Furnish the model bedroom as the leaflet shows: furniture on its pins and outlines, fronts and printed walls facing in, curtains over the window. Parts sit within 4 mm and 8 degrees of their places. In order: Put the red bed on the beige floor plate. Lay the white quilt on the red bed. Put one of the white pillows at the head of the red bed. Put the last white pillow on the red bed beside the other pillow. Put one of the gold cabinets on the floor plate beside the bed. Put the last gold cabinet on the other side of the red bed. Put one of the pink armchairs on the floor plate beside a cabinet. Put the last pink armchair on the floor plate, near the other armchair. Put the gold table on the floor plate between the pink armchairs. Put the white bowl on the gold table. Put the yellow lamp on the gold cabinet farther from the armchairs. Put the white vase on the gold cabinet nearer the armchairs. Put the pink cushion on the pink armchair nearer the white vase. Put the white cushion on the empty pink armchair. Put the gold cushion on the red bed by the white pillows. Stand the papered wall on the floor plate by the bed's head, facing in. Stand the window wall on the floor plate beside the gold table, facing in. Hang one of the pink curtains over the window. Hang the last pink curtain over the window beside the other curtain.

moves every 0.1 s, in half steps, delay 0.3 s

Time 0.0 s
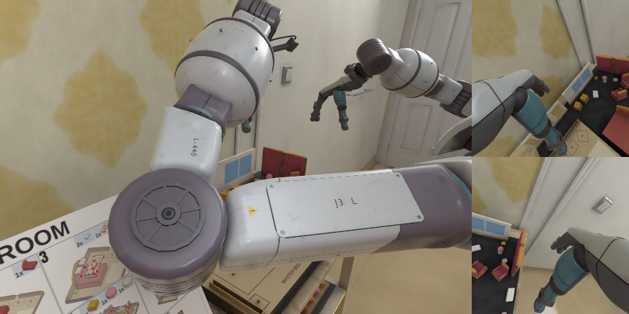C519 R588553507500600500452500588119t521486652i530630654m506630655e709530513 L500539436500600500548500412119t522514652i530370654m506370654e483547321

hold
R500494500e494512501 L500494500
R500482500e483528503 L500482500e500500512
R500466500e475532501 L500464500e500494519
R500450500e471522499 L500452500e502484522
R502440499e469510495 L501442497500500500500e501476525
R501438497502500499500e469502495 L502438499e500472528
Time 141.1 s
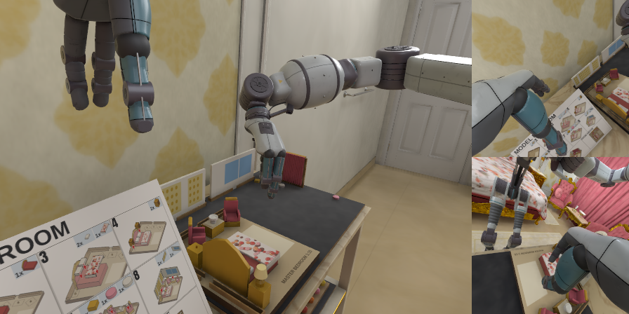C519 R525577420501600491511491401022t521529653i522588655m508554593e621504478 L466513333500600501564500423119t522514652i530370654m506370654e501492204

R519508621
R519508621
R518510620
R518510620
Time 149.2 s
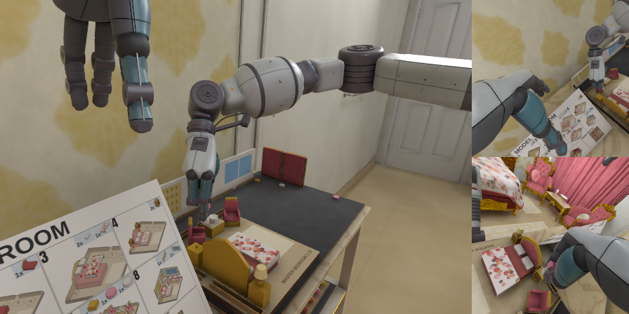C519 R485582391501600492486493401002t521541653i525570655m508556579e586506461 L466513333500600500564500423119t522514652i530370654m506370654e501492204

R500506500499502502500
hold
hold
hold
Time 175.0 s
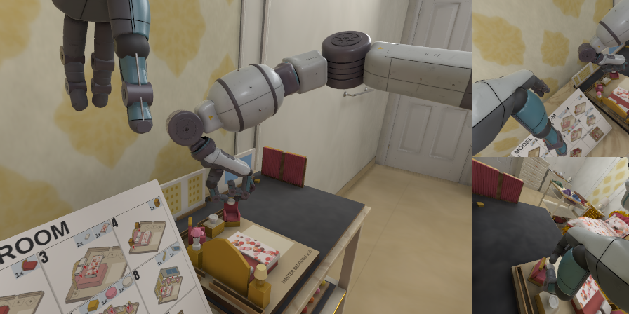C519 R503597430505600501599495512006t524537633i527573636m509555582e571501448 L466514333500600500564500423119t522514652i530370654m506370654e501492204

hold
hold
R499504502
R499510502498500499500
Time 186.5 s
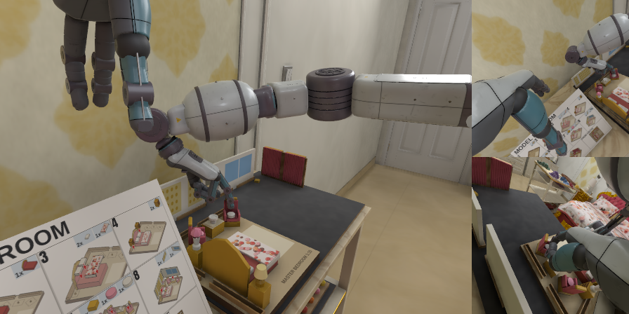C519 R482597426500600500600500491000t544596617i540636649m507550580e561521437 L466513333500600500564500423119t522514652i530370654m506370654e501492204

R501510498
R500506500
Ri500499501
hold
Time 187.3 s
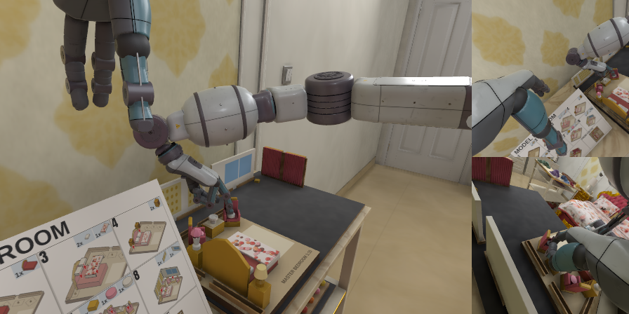C519 R482601426500600500600500491000t544596617i540636649m507550580e560523436 L466513333500600500564500423119t522514652i530370654m506370654e501492204

R501504505i500499500
R501504505
hold
R501502503i501500500
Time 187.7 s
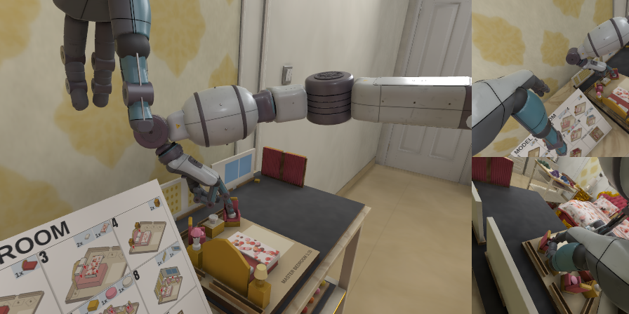C519 R482601426500600500600500491000t544596617i540637650m507550580e560523436 L466513333500600500564500423119t522514652i530370654m506370654e501492204

R500498500i501499500
R500492500
R500484500
R499478502
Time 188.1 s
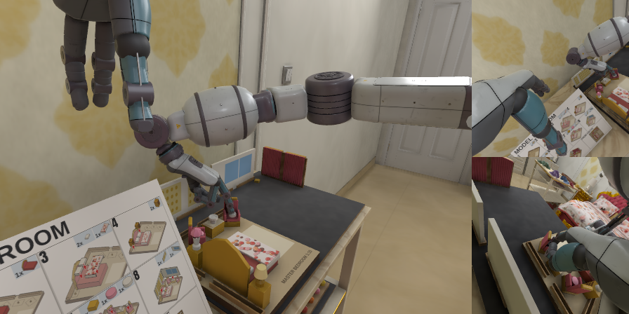C519 R482601427500600500600500490000t544596617i539637650m507550580e561523437 L466513333500600500564500423119t522514652i530370654m506370654e501492204

hold
R500494500
hold
hold
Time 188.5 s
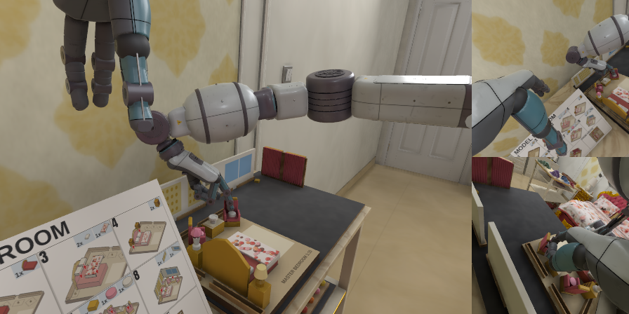C519 R482598427499600500600501491000t544596617i540636650m507550580e561521438 L466513333500600500564500423119t522514652i530370654m506370654e501492204

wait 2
R502496501
R501478503
R504456509500496500500
R517448531500486500500
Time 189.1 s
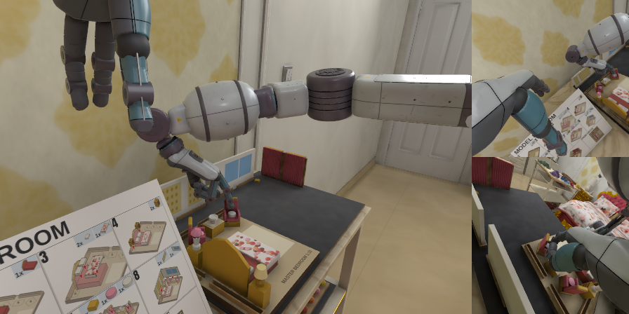C519 R482598427499600500600501491000t544596617i540636650m507550580e561521438 L466513333500600500564500423119t522514652i530370654m506370654e501492204

R531456553501476498500e530454536
R535478563501474498500e530462536
R529494554499478497500
R518504532499486497500
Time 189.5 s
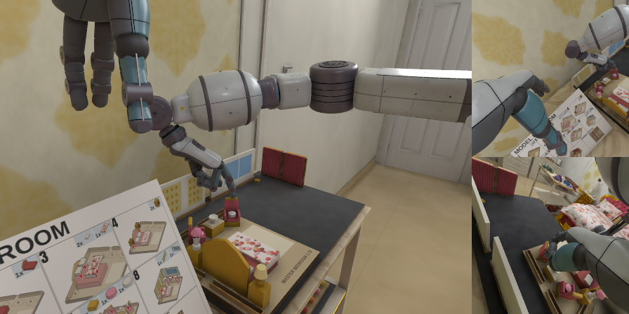C519 R484590431499600500600501497000t544596617i540636650m507550580e563517440 L466513333500600501564500423119t522514652i530370654m506370654e501492204

hold
hold
hold
hold
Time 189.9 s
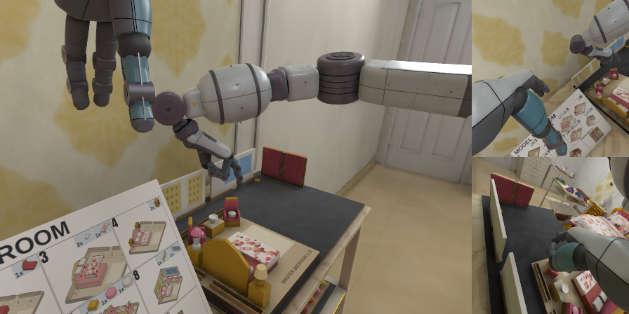C519 R489588440501600500599499510000t544596617i540636650m507550580e569511446 L466513333500600500564500423119t522514652i530370654m506370654e501492204

Rt500498502i499500500
Rt498482518i494499502m500501502
Rt492449536i491495503m501502506
Rt487420535i488493503m501501507
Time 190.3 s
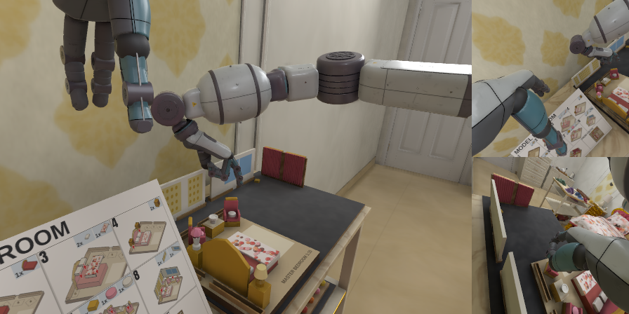C519 R489588440501600500599499510000t544596617i540636650m507550580e568511446 L466513333500600500564500423119t522514652i530370654m506370654e501492204

Rt483412518i487495502m501503509
Rt485444503i492498501
Rt489469496i494499500m500503505
Rt494485496i498499500
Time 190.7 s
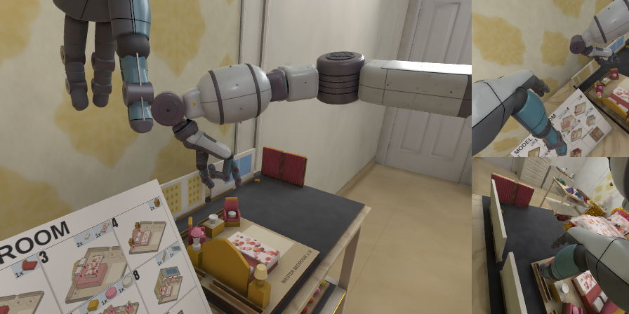C519 R489588440501600500599499510035t535536655i529631653m508551587e568511446 L466513333500600500564500423119t522514652i530370654m506370654e501492204

hold
R503488506500498500500t499503500i500498501
R509466517500492500500t500510501i500496501e514468511
R515454530500486500500t500512501i500494501e518442513
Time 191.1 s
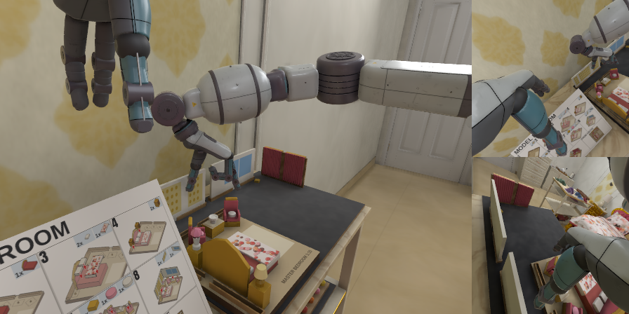C519 R489588440501600500599499510081t522489653i522627654m508554593e568511446 L466513333500600500564500423119t522514652i530370654m506370654e501492204

R522460538500482500500t500510500i500491500e522430513
R525474545500482500500t500510500i500490500e521436512
R525482547500480500500t500510500i500490500e523450516
R525488547501480498500t500510499i499490500e525464517
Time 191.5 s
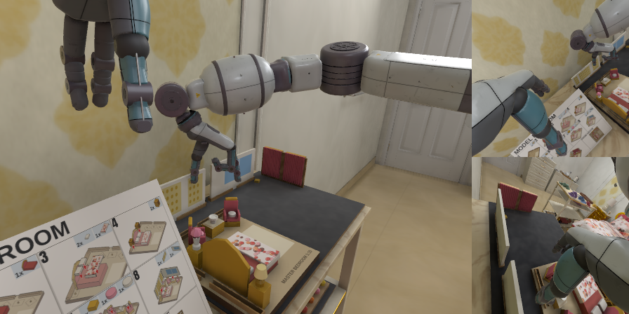C519 R491582444501600500599499517068t522499654i522620655m508555593e570505448 L466513333500600500564500423119t522514652i530370654m506370654e501492204

R526490546501480498500t500510493i499490496
R525488547501480498500t501510487i500490491
R526492546501480498500t502509484i502491487
R526494546500480500500t502506487i503492484
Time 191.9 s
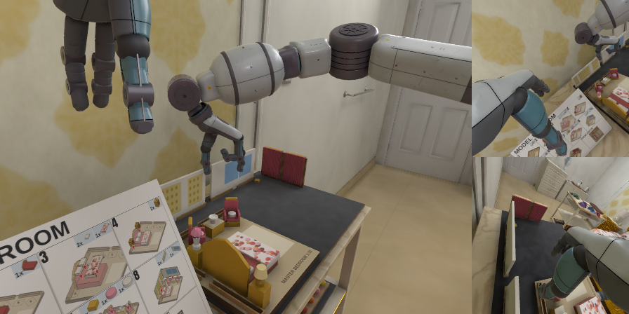C519 R497579454501600501595498530049t522511653i521607655m508555593e576495451 L466514333500600500564500423119t522514652i530370654m506370654e501492204

R525492545500480500500t501506492i502492489
R525492547501480498500t500508496i502491494
R525494545503480499500t500509498i501490499
R526494546503480499500t500508499i501495499
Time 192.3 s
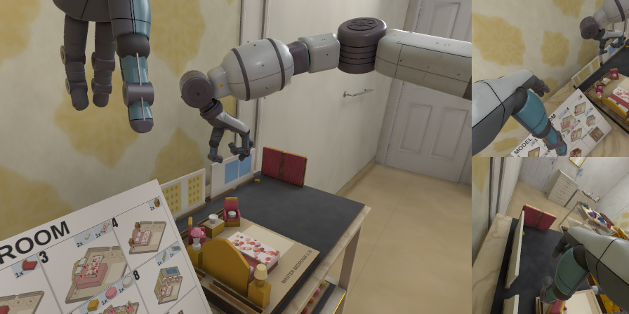C519 R502577463502600501590498544031t524522636i524593638m508555593e582491456 L466513333500600501564500423119t522514652i530370654m506370654e501492204

R526492546500480500500i500495500
R525492547500480500500t500501500i500498500
R526494546501480498500
R525494545503480499500t500501500
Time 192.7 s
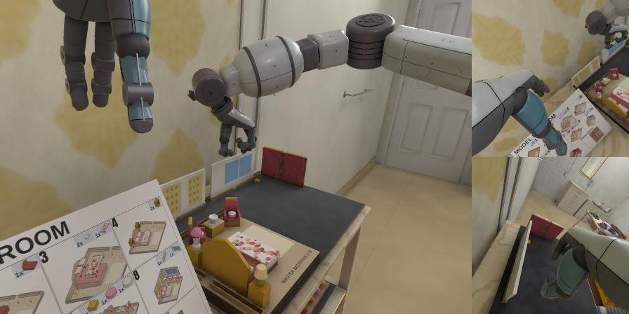C519 R507576472502600502583497556017t524532633i525584635m508555593e589488460 L466513333500600501564500423119t522514652i530370654m506370654e501492204

R526494546502482501500t500500499i500498499m500500499
R526494546502480501500t501501499i501496499m500500496
R526496546500480500500t500499500i500499500m500500501e539484516
R525498545501480498500t500502500i500499500m500499500
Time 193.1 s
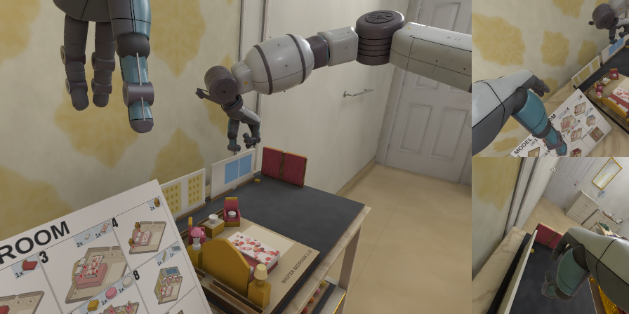C519 R512574482503600503574496567015t524533633i526582635m508555593e597485464 L466513333500600501564500423119t522514652i530370654m506370654e501492204

R525500547503480499500t500501501i500502501m500500502
R526502546502480501500i500502500m500500501
R526506546502480501500e549510524
R528510547500480500500
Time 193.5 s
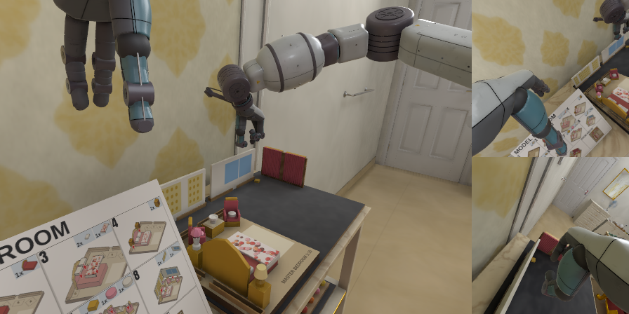C519 R517574491503600503564496577013t524534633i526580635m508554592e605483468 L466513333500600500564500423119t522514652i530370654m506370654e501492204

R526516546500480500500
R525518547502480501500
R525526545502480501500
R524540542502482501500
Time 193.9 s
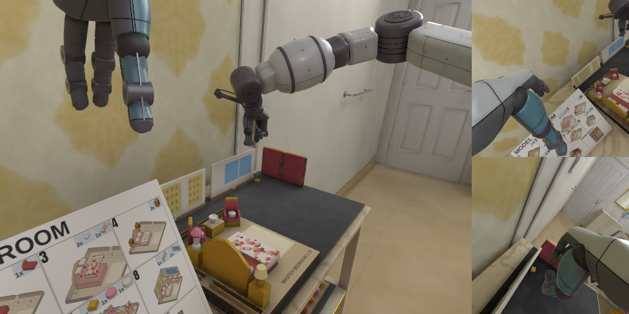C519 R523575501502600504552495585013t524534633i526582635m508554593e614484472 L466513333500600501564500423119t522514652i530370654m506370654e501492204

R523558539502484501500
R518574529502488501500
R510580518502492501500
R501578505
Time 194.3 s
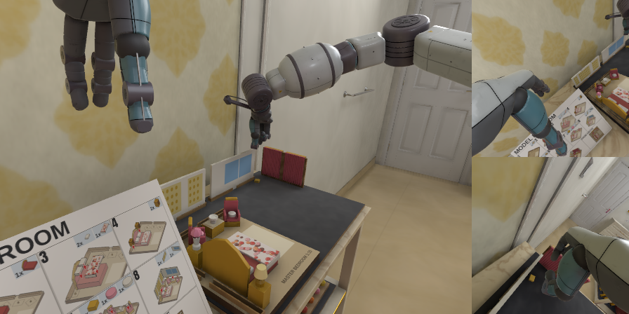C519 R527581510502600505540495591013t524534633i526582635m508554593e622486475 L466513333500600501564500423119t522514652i530370654m506370654e501492204

R500578500e478538501
R499574497500500500500
R500564500
R502546501
